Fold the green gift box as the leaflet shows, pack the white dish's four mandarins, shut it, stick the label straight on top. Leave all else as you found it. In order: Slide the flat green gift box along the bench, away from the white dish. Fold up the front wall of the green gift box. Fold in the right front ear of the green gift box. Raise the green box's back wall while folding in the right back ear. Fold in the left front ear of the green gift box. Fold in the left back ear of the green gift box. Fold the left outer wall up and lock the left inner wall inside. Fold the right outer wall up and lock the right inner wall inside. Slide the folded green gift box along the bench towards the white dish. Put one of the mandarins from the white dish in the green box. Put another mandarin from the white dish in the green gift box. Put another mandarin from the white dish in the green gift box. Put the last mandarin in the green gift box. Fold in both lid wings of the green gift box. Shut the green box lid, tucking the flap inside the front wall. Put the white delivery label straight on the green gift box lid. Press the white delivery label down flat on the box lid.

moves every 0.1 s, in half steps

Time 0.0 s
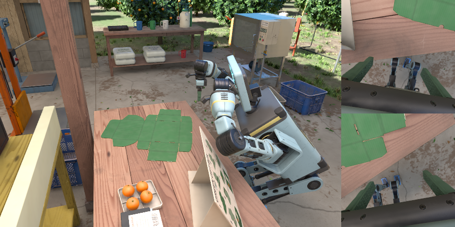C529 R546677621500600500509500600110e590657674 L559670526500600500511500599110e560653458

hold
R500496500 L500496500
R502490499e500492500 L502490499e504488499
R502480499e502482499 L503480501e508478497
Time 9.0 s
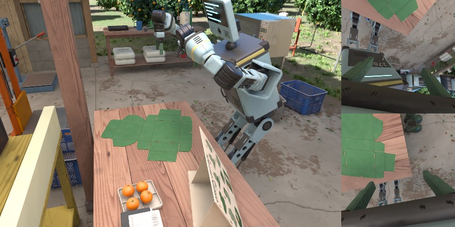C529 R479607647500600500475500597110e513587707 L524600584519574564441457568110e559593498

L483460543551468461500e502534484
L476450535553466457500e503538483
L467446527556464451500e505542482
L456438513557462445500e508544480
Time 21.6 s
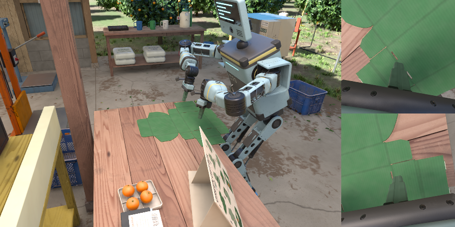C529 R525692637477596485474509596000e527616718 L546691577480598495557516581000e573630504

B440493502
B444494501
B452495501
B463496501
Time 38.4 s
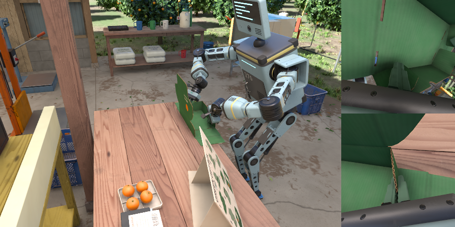C529 R525705633447573457440503580003e557635728 L560705590485582555479443579000e617637504

L507500500
L470498469506500501500
L442496442511502502500
L448498417514502503500
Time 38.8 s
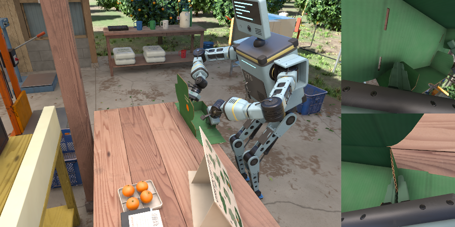C529 R525705633447573457439503580003e556635728 L555704584484580558480440577000e619637503

L469500406517500503500
L480500398515500504500e543508478
L482500397515500504500
L474500400515500504500
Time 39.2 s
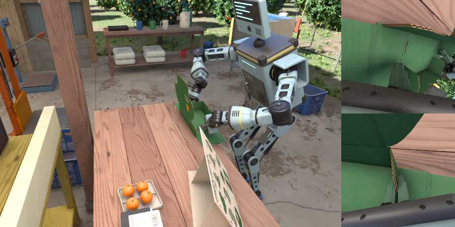C529 R525705633447573457439503580003e556635728 L550704563482572567481431570000e628640499

L468504404515500504500
L449504416512500504500
L431504433509500503500
L419504472e426512547
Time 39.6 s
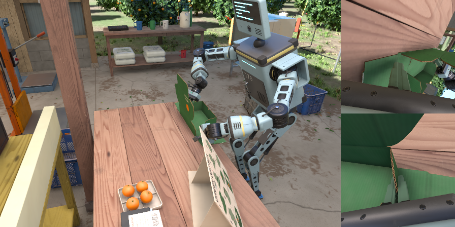C529 R525705633447573457439503580003e556635728 L539705545480564574483423562000e624645503

L420506510
L449502546
L489502563497500502500
L528502553493500507500
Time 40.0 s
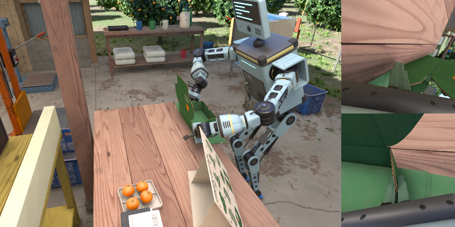C529 R525705633447573457440503580003e556635728 L529705552480564574484423562000e614646510

L558502536489498512500
L566498535483498514500e565470450
L557496546473498510500
L537494559466498503500
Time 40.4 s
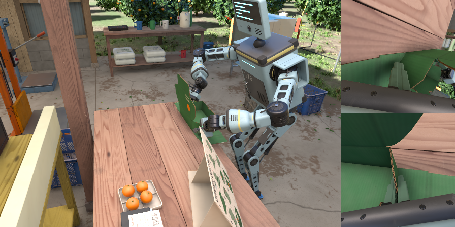C529 R525705633447573456439503579003e556635728 L541705560473572564490431572000e625641500

L513492570465496497500
L493490572466494499500
L478492568466494506500
L470492556467494512500
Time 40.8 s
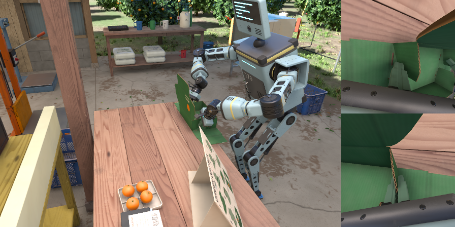C529 R525705633447573457439503579003e556635728 L542703575469585543488452587000e615632505

L464492540470494520500e446480538
L458494523472492523500e457488533
L451496509474492527500e467500529
R496514505 L457498500481494522500
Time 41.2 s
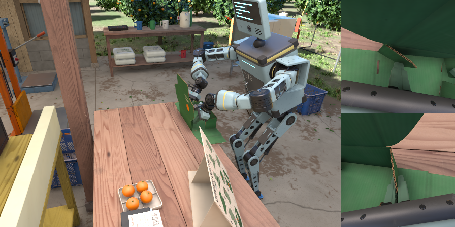C529 R525705633447573457440503580003e556635728 L533702582454586523489469595000e605630512

L476498497
L492500498498498504500
hold
hold
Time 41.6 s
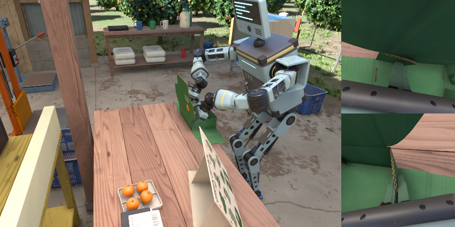C529 R525705633447573457440503580003e556635728 L530701582449584518489472596000e604630514

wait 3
L497502499
hold
L497502499
hold
hold
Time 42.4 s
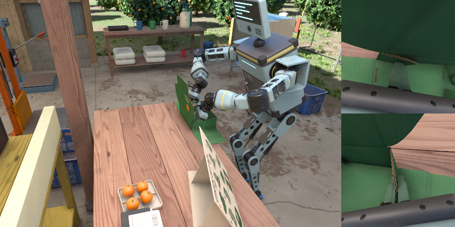C529 R525705633447573457440503580003e556635728 L530701581449584518489472596000e604630514

hold
L523500502503500483500
L543500500509500470500
L547500483516502466500
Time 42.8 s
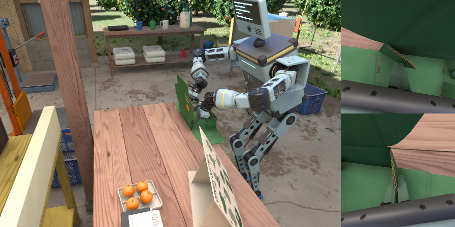C529 R525705633447573457440503580003e556635728 L536701581461589522486470594000e604629513

L542502462519504468500
L542500436521504474500
L546500417521502484500e571500448
L553500410519502490500e583498445
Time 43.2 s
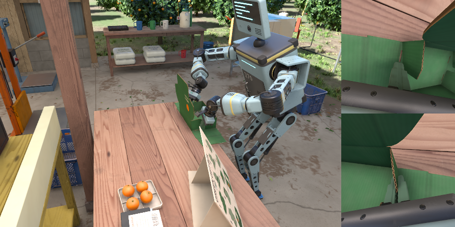C529 R525705633447573457440503580003e556635728 L546701566476590536482459589000e616628504

L560502412521502491500
L568502419521502491500
L577500425521502491500
L581502427519502492500
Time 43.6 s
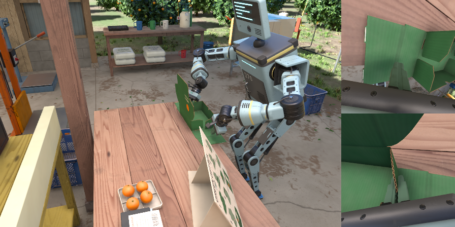C529 R525705633447573457440503580003e556635728 L561701548482585550480447583000e636629494

L579506428514502493500
L571516426511502495500
L560526427
L536546452503500498500e522502497
